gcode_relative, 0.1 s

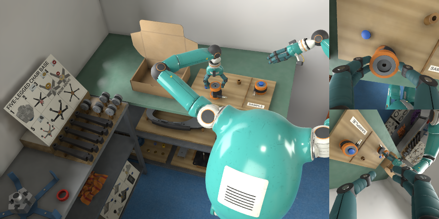R 472 82 293, -22 76 -61, -71 31 64, 36, tips 0 -27 146, 12 26 146, -12 26 147. L 393 356 101, 0 -1 -100, 28 -96 1, 56, tips 0 38 145, 12 -35 146, -12 -36 147. Base. Camera -856 -173 1431, 55 39 -74, 46 -88 -12

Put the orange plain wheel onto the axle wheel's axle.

T1 G91 G1 X0.0 Y0.0 Z0.0 A0.0 B0.0 C0.0 S36.7
T2 G91 G1 X0.5 Y-0.4 Z-5.2 A0.0 B0.0 C0.0 S41.9
